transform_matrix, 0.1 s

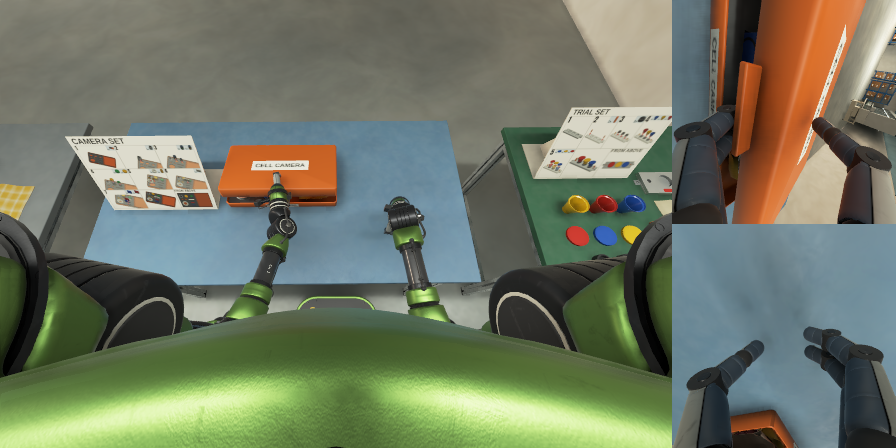R 438 -205 72, 5 0 -100, -97 23 -5, 44, tips 0 -31 146, 12 29 146, -12 30 147. L 567 205 111, 74 12 -66, 65 14 75, 63, tips 0 40 145, 12 -39 147, -12 -41 147. Base. Head 0 69. Camera 88 0 953, 36 0 -93, 0 -100 0
right matrix: -0.233 -0.971 0.050 0.438 -0.972 0.233 0.000 -0.205 -0.011 -0.048 -0.999 0.072; gripper: 0.044; thumb: 0.000 -0.031 0.146; index: 0.012 0.029 0.146; middle: -0.012 0.030 0.147
left matrix: -0.184 0.647 0.740 0.567 0.982 0.145 0.118 0.205 -0.031 0.749 -0.662 0.111; gripper: 0.063; thumb: 0.000 0.040 0.145; index: 0.012 -0.039 0.147; middle: -0.012 -0.041 0.147
base: 0.000 0.000 0.000
head: 0.000 1.199

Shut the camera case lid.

right matrix: -0.233 -0.971 0.050 0.438 -0.972 0.233 0.001 -0.205 -0.012 -0.048 -0.999 0.072; middle: -0.012 0.030 0.146
left matrix: -0.184 0.637 0.749 0.565 0.982 0.144 0.119 0.204 -0.033 0.757 -0.652 0.104; gripper: 0.062; middle: -0.012 -0.039 0.147
head: 0.000 1.197
